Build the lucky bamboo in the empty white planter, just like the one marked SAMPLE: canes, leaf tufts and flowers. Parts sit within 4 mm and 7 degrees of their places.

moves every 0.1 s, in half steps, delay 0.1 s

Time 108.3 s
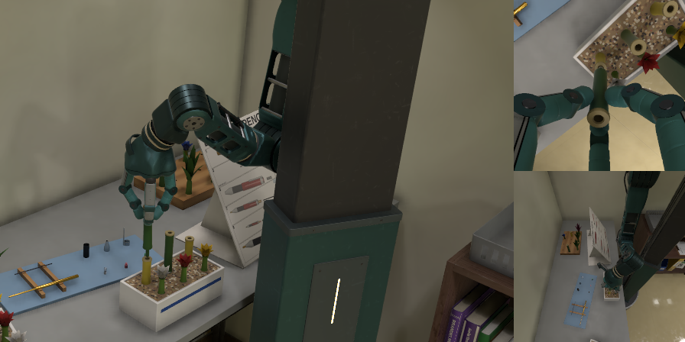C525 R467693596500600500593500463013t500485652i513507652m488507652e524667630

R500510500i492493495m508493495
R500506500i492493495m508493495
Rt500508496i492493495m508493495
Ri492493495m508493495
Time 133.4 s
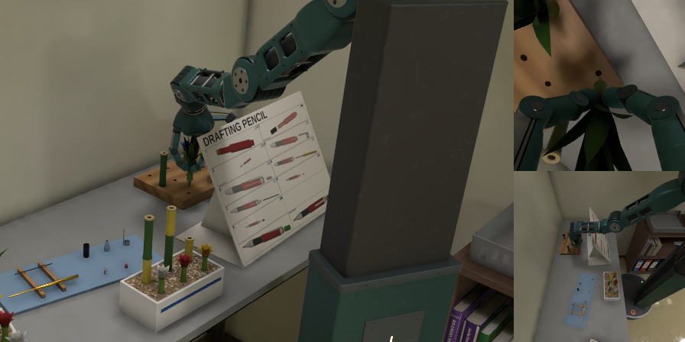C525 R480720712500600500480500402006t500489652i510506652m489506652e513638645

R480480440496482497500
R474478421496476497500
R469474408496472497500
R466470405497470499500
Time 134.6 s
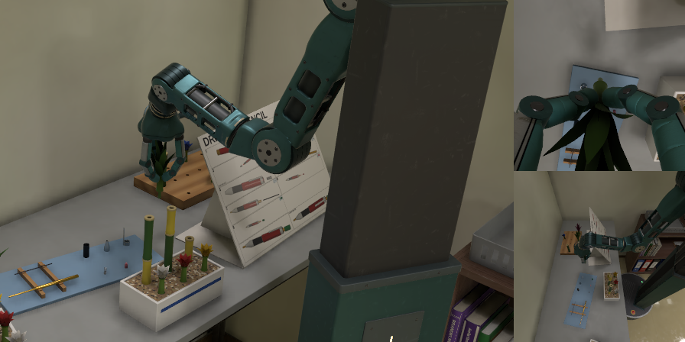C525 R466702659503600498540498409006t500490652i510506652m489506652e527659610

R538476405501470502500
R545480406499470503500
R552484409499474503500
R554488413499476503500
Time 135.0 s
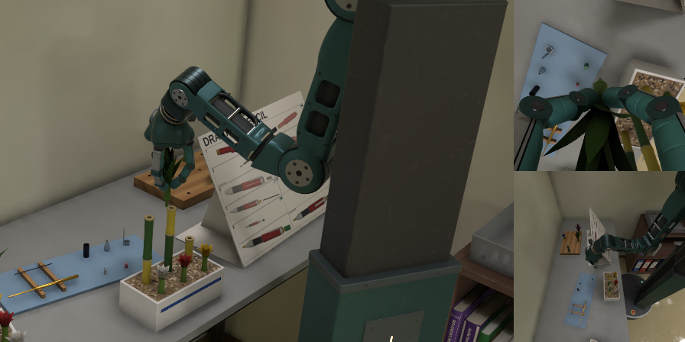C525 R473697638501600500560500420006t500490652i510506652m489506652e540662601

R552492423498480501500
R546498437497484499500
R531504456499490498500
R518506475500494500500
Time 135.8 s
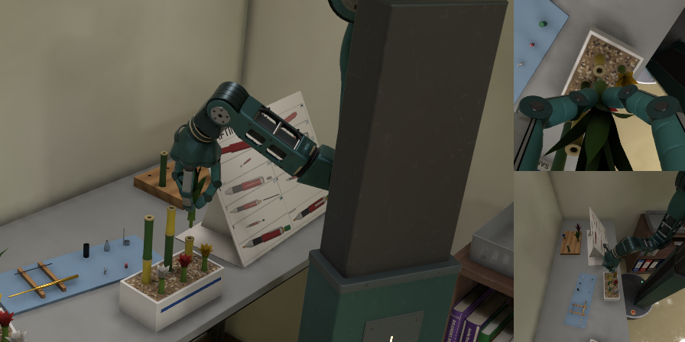C525 R486696619500600501573501432006t500490652i510506652m489506652e560662595

R500502500i491493495m510493494
R500512500i491493495m510493494
R500522500i491493495m510493494
R500524500i491493494m510493494
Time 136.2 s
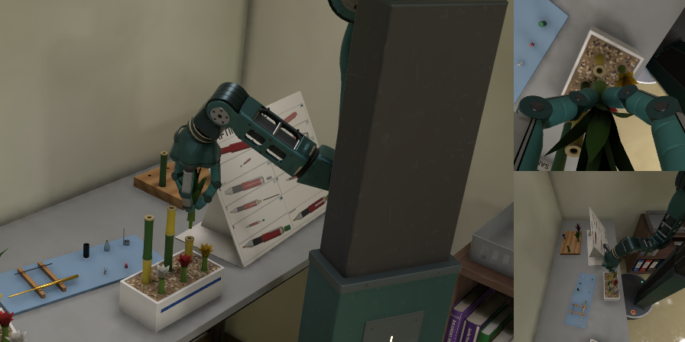C525 R486697618500600500573500432006t500490652i510506652m489506652e560662595

R500522500i491493494m510493494
R498518501i491493494m510493494
R500514500i491493495m510493494
R500510500i491493495m510493494
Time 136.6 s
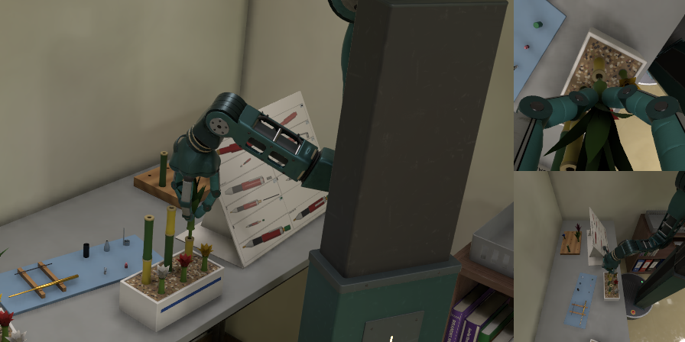C525 R486701618500600500573500432006t500490652i510506652m489506652e561662594

R500510500i491493495m510493494
Ri491493495m510493494
Ri491493494m509493494
Ri491493494m509493494
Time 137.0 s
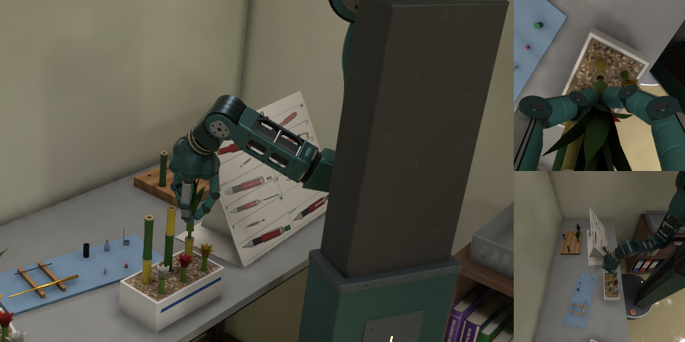C525 R486702619499600501573501432006t500490652i510506652m489506652e562662594

Ri491493495m509493494
R502504499i492493495m509493495
R502492499i492493495m509493495
R502482499i491493495m509493495
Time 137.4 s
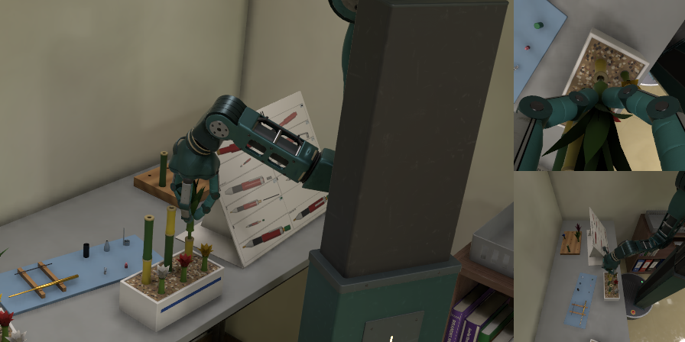C525 R486702619499600501573501432006t500490652i510506652m489506652e562662594

R500474500i491493495m510492494
R500474500i491493495m510492494
Ri491493495m510493494
Ri491493495m509493495
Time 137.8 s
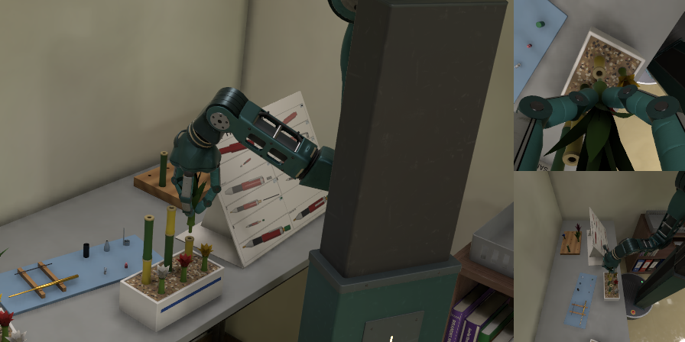C525 R486698618500600500573501432006t500490652i510506652m489506652e560662595

R500500500i491493495m509493495
Ri491493494m510493494
Ri491493494m510492494
Ri491493494m510492494
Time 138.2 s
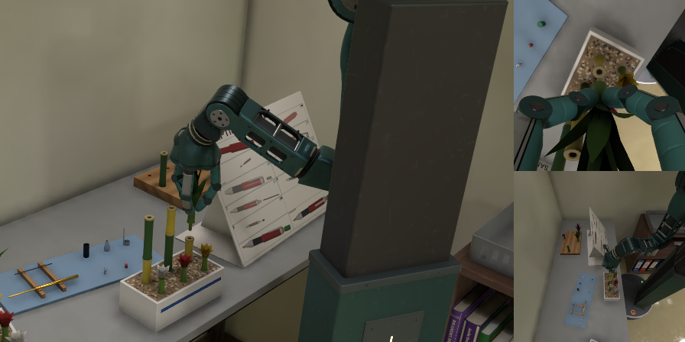C525 R486697618500600500573500432006t500490652i510506652m489506652e560662595

R501508502i491493495m510492494
R501520502i491493495m509492494
R501524502i491493495m509492494
R499520503i491493494m509492494
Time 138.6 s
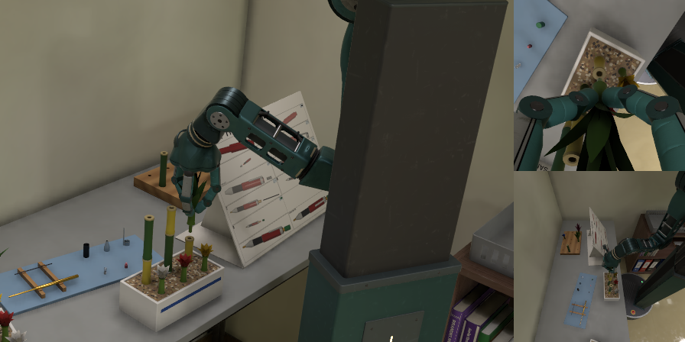C525 R486698619500600500573500432006t500490652i510506652m489506652e561662594

R500516500i491493494m509492494
R500514500i491493494m509492494
Ri491493495m509492495
R500504500i491493495m509492495
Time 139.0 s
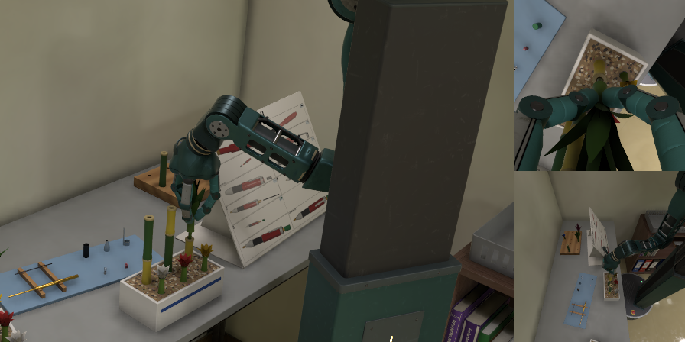C525 R486703619500600500573500432006t500490652i510506652m489506652e562662594

Ri491493495m509492494
Ri491493494m509492494
Ri491493494m509492494
R500502500i491493494m509492494
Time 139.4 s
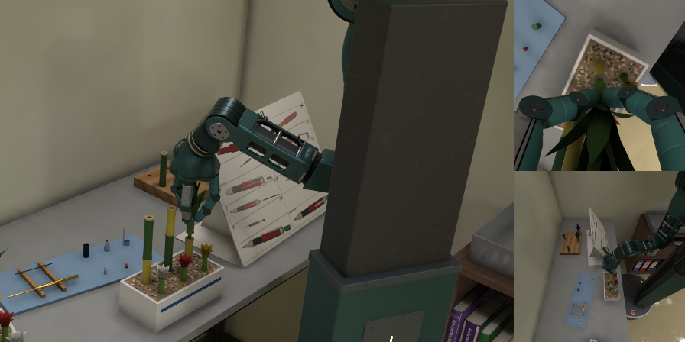C525 R486703619500600500573500432006t500490652i510506652m489506652e562662594

R500508500i491493494m509492494
R500514500i491493495m509492494
R500516500i491493495m509492494
R500512500i491493495m509492494
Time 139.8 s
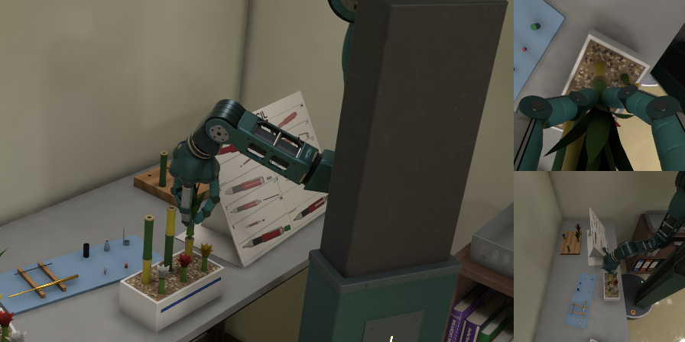C525 R486705619500600500573500432006t500490652i510506652m489506652e562662594

R500508500i492493495m508493495
R500506500t500503499i496497498m504497498
Rt500499500i501500500m499500500
Rt500499500
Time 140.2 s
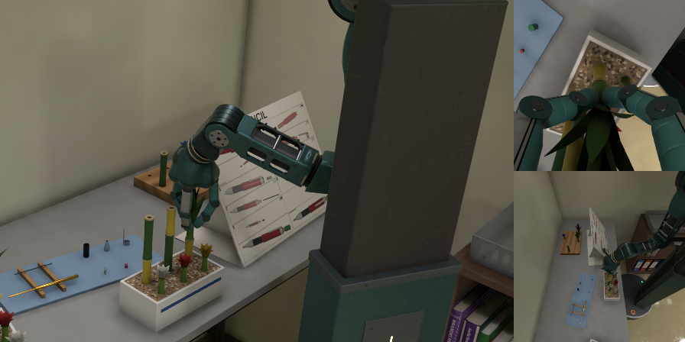C525 R486707619500600500573500432007t500489652i511506652m489506652e563662594

Rt500498500i502501500m499501500
Rt500498500i502501500m498501500
Rt500496500i504502500m496502500
Rt500490500i508505500m491505500
Rt500485500i512507500m488507500
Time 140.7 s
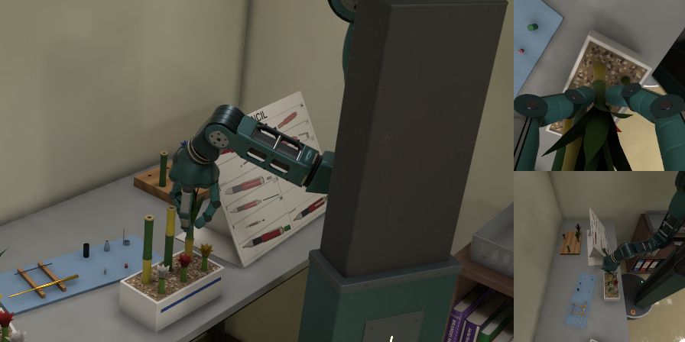C525 R486707619500600500573500432015t500485652i514508652m485508652e563662594

Rt500484500i513508500m487508500
Rt500489500
hold
hold
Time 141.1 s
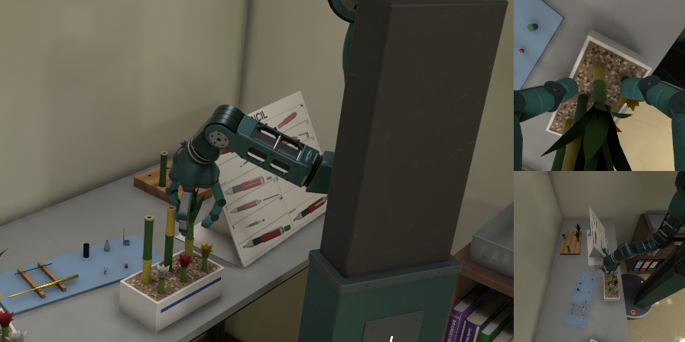C525 R486707619500600500573500432045t500469652i526515652m473516652e563662594

hold
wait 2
R500494500t500496500i504502500m497502500
R500486500t500495500i505503500m496502500
R500478500
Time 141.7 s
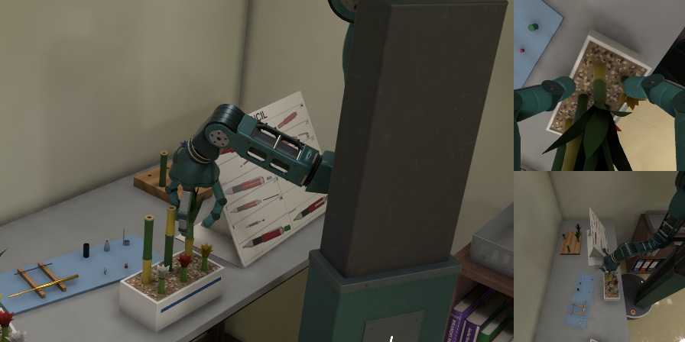C525 R486706619500600500573500432053t500465652i530517652m470517652e563662594

R500472500
R500462500
R500450500
R500434500
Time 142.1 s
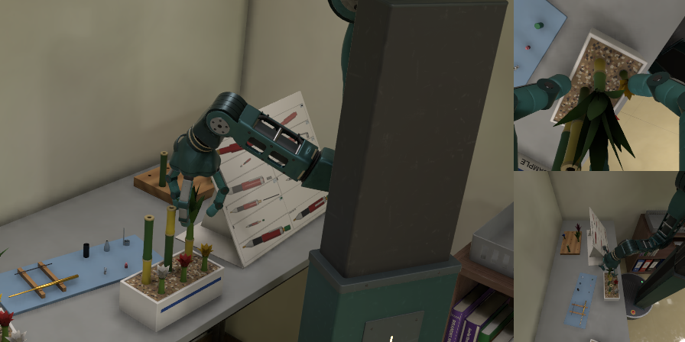C525 R486701619500600500573501432059t500462652i533519652m467519653e561662594

R499426503t500503500i498499500m503499500
R493434508497502495500t500508500i493496500m507496500
R481448519495504491500t500512500i490494500m510494500
R462460540496508488500t500510500i490494500m509495500
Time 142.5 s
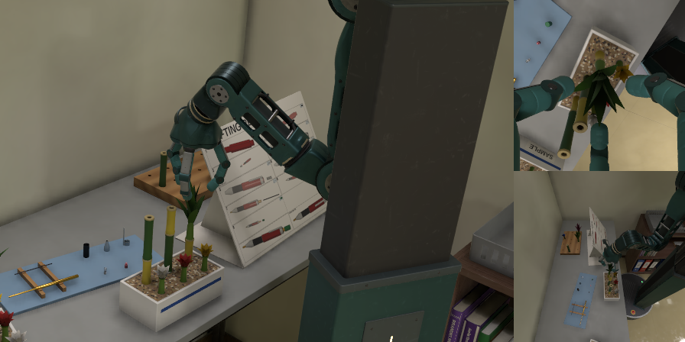C525 R485685620501600499573499431050t500467652i530517652m471517653e554663596

R449468563497512490500t500503499i496498499m504497499
R443476580496514493500t500501500i499499500m502499500
R446484590498516496500t500501500i499499500m501499500
R452490598500516500500t500505499i495497498m505497498
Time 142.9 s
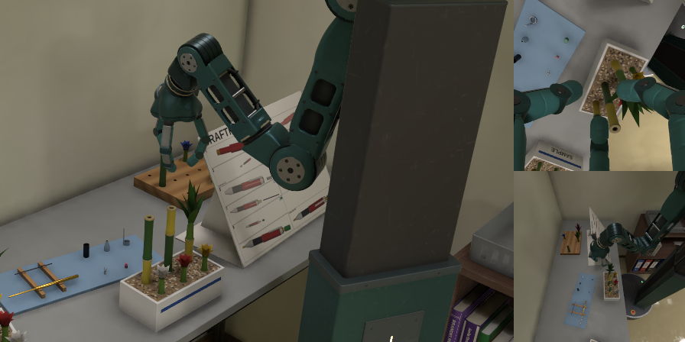C525 R475679634507600496566492426036t500474652i524514652m477513652e534661602

R461494602502516504500t500501500i499499500m501499500
R472496605503514505500t500501500i498499500m502499500
R477500607505514506500t500504499i495497499m505497499
R482504607505512506500t500500501i499500500m501500500
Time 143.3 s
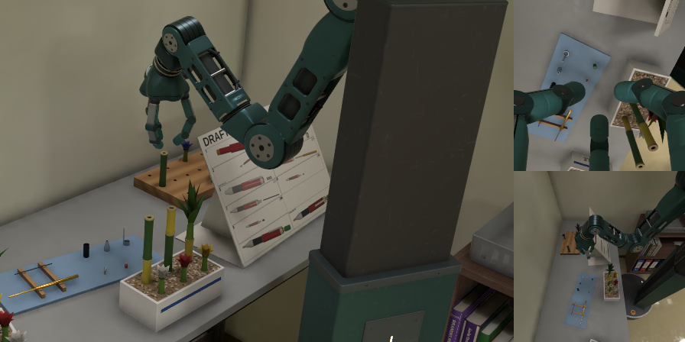C525 R468678655505600496558493419031t500476652i521512652m480512652e522657613

R485504609505512506500i501501501m498501501
R490506609505510506500
R492508610505510504500
R494510609505510504500t500499500
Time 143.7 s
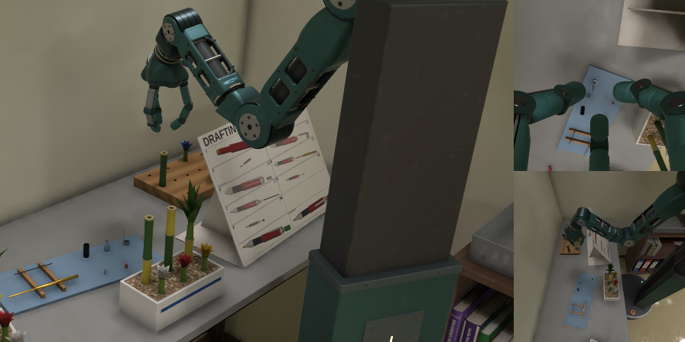C525 R465679678501600498551498414030t500476653i521512652m480512653e518652624

R493510607505510504500
R493514607504510503500
R493516607503510501500
R495516598503508501500
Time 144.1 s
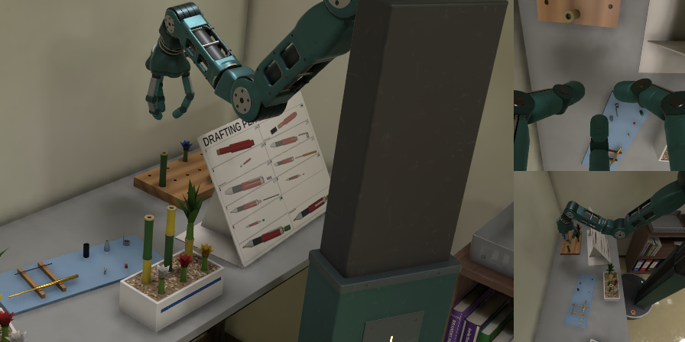C525 R464681701500600499544499410031t500475653i521512653m479512653e514644636

R495516584503508501500
R496516561
R495514539
R497508515501502502500
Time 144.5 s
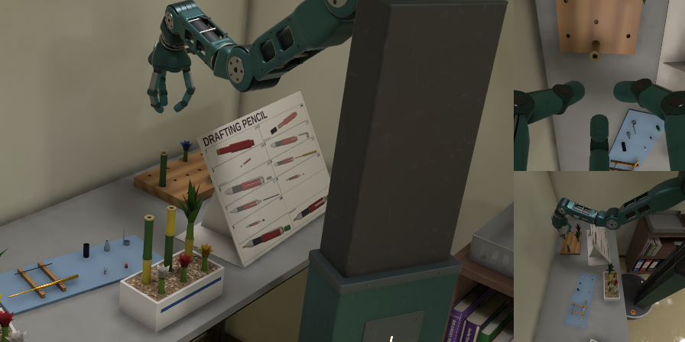C525 R464685717500600500540500408032t500475653i521512653m479512653e510633648

R497502504
R499500498502500499500
hold
hold
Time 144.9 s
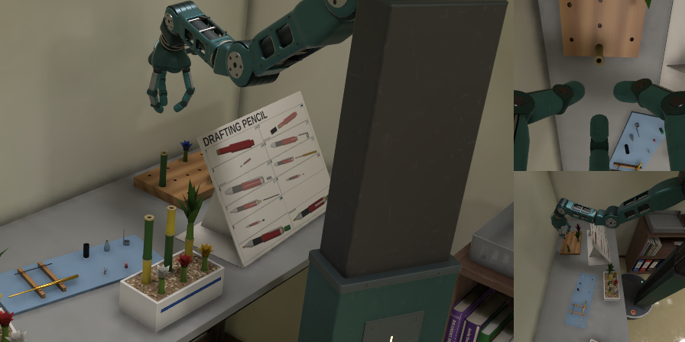C525 R463685719500600500540500408032t500475653i521512653m479512653e510632650

R500502500
R500510500e500508500
R500524500e500524500
R500538500e500540500
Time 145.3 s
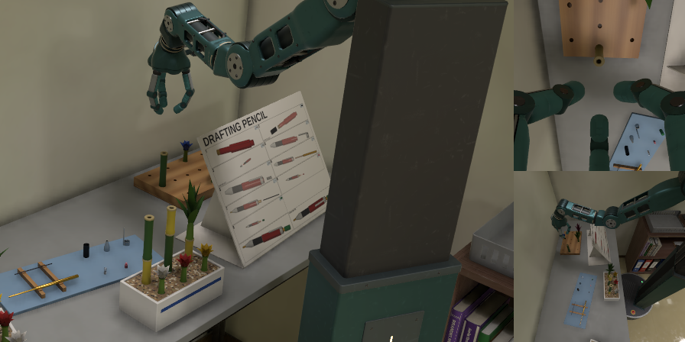C525 R463687719500600500540500408032t500475653i521512653m479512653e510632649

R500550500e500546500
R500554500e500544500
R500548500e500542500
R500544500e500542500
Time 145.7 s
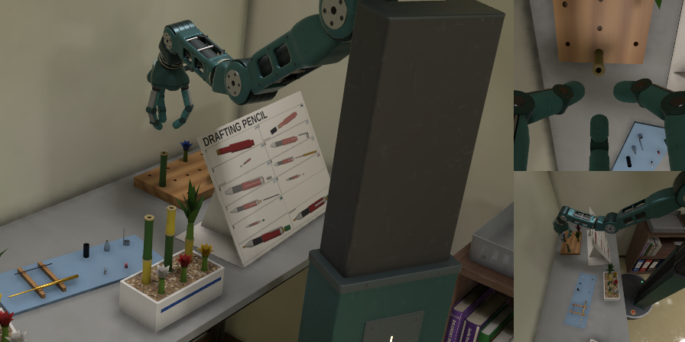C525 R463697719500600500540500408032t500475653i521512653m479512653e510641649

R500540500e500542500
R500540500e500542500
R500540500e500542500
R500536500e500542500
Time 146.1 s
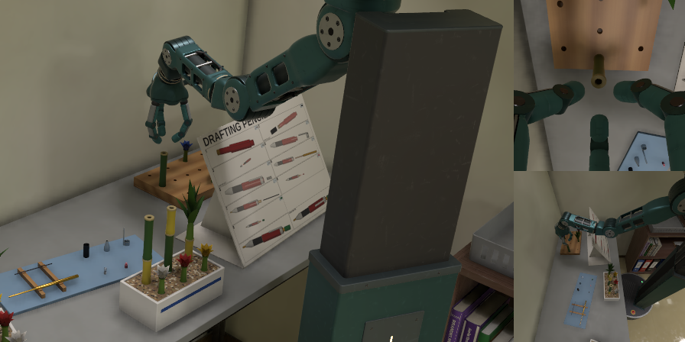C525 R463706719500600500540500408032t500475653i521512653m479512653e510650649

R500524500e500538500
R500510500
hold
hold
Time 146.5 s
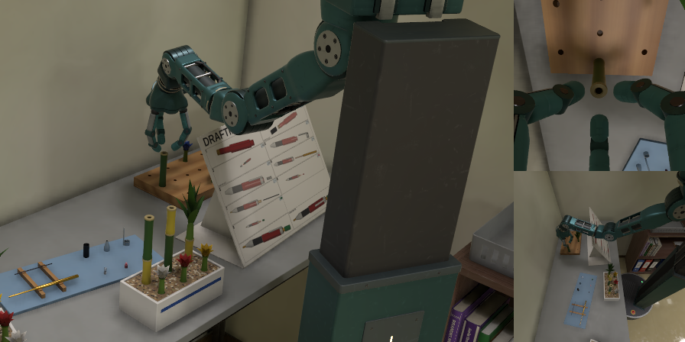C525 R463710719500600500540500408032t500475653i521512653m479512653e510657649

hold
hold
R500518500
R500534500
R500548500
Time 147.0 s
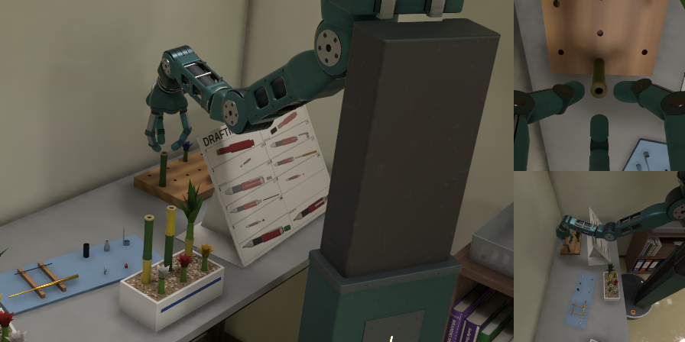C525 R463710719500600500540500408032t500475653i521512653m479512653e510657649

R500554500t500504500i497499500m503498500
R500556500t500503499i497498499m503498499
R500548500t500506498i493496497m507496497
R500536500t500501500i499500500m501499500
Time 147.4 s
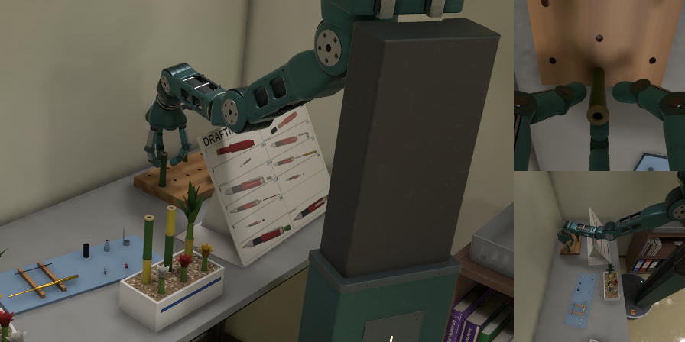C525 R463722719500600500540500408027t500478653i519511652m481511653e510656650

R500522500t500503499i497498499m504498499
R500510500t500500501i501501502m499501502
R500504500t500501500i499499500m502499500
Rt500504499i495497498m505497498
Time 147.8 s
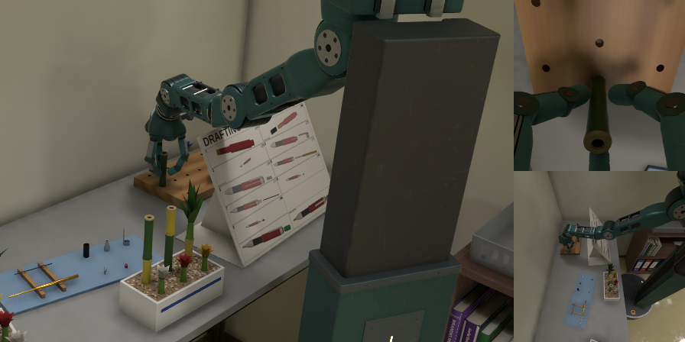C525 R463728719500600500540500408020t500481652i516509651m485509652e509655651

Rt500502500i498499500m502499500
Rt500503501i498499501m503498501
Rt500499500i501500500m501500500
Rt500503498i496498498m505497497
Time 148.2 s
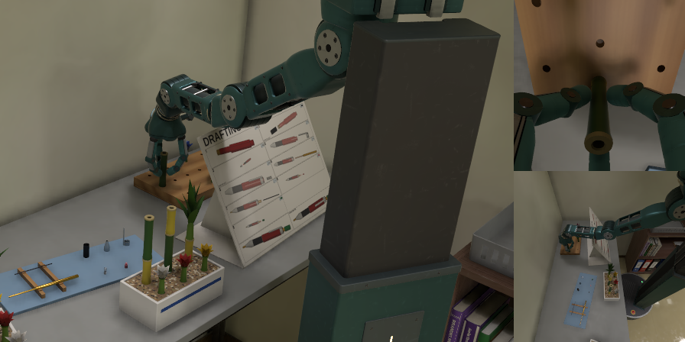C525 R463728719500600500540500408016t500483652i515508652m486508652e509654651

Rt500504497i494497496m506497495
Ri495497497m505497497
Rt500505499i495497498m505497498
hold
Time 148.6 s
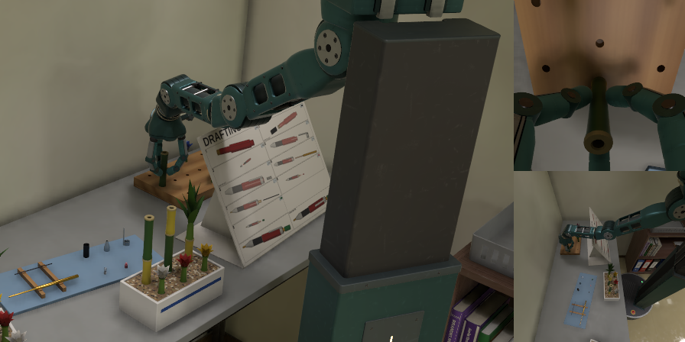C525 R463728719500600500540500408014t500484651i513508651m488507651e509654651

hold
Rt500504498m506497497
R500492500e500492500
R500478500e500478500
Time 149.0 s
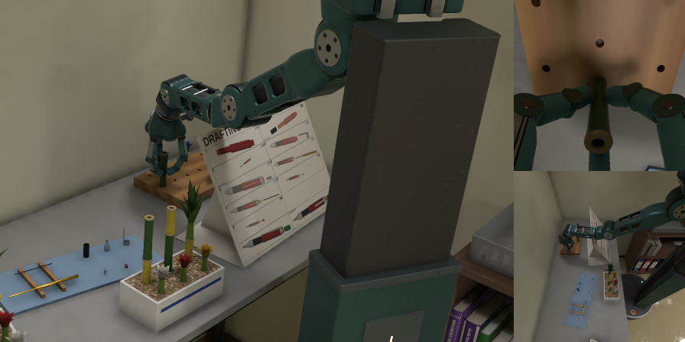C525 R463728719500600500540500408014t500484652i514508651m488507651e509654651

R500462500e500464500
R501450497e502460499
R501444497e504458498
R500446500e502456499
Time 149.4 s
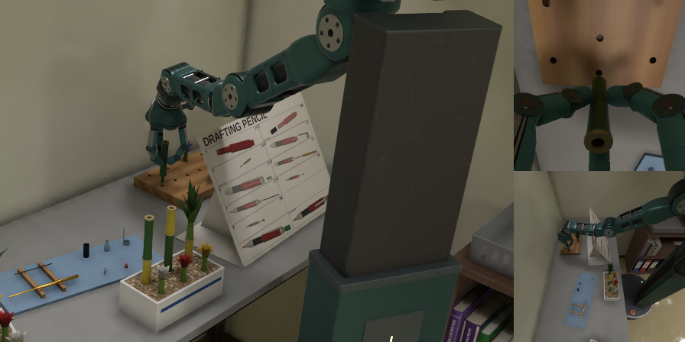C525 R463719718500600500540500408014t500484652i514508651m488507651e509648651

R500454500e499454503
R500456500e501454502
R500456500e501454502
R500456500e501454502
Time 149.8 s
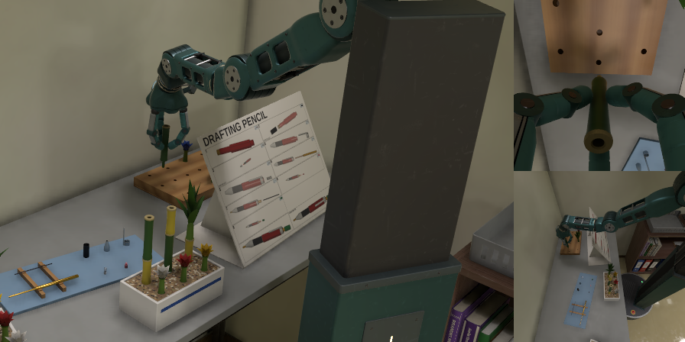C525 R463709718500600500540500408014t500484652i514508651m488507651e509639650

R500456500e499454503
R500462500e499452503
R500476500e497460504
hold
